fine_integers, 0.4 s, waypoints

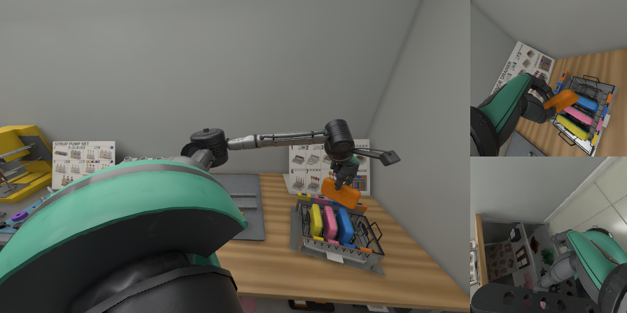R 73 -222 701, 55 83 -9, 57 -45 -69, 96, tips 15 -12 123, 21 106 124, 4 106 125, -13 107 122, -28 104 102. L 548 290 1074, -1 0 -100, -99 -16 1, 19, tips 14 -29 124, 24 -63 125, 6 -63 125, -10 -41 59, -22 -41 54. Base. Head 63 28. Camera 61 81 1420, 38 79 -49, 89 -45 -4
7348,-22218,70091,-17570,-1943,-10367,9600,1496,-1209,12305,2110,10570,12422,396,10637,12531,-1254,10674,12161,-2816,10439,10221,54812,29022,107385,23868,-20397,-90,1910,1362,-2901,12429,2408,-6325,12501,588,-6298,12540,-989,-4145,5920,-2180,-4051,5354,0,0,0,10986,4880

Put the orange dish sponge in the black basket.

7343,-22211,70094,-17572,-1946,-10368,9600,1492,-1200,12307,2112,10562,12425,393,10631,12533,-1256,10666,12164,-2816,10434,10224,58780,23533,107332,16745,-26620,0,438,1354,-3391,12331,2380,-6167,12462,576,-6010,12443,-1003,-4089,5970,-2157,-4052,5343,0,-13,-6,10962,4880
